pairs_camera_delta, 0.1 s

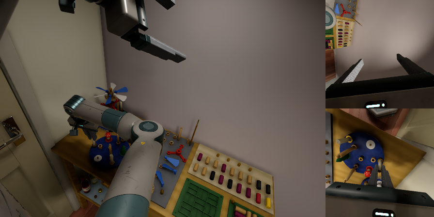R -358 146 883, -8 60 80, -97 -22 7, 13. L 24 -179 392, 63 4 78, -16 -97 18, 128. Base. Camera 1610, 12 -77 -63

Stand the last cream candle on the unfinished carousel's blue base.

R: position x=-1 y=+6 z=+4 grip=-13 | L: position x=+0 y=+0 z=+0 | base forward=+0 left=+0 turn_left=+0.0
